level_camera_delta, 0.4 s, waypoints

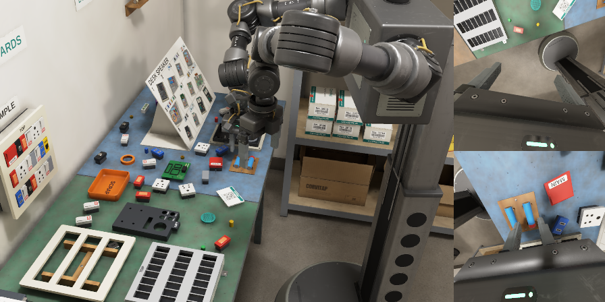R 56 980 1451, 1 100 0, -97 1 24, 34. L 93 720 1048, 0 100 0, 68 0 73, 110. Base. Camera 1045, 1 56 83, 100 -2 0

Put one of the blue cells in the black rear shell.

R500511500500499501500 L500500500
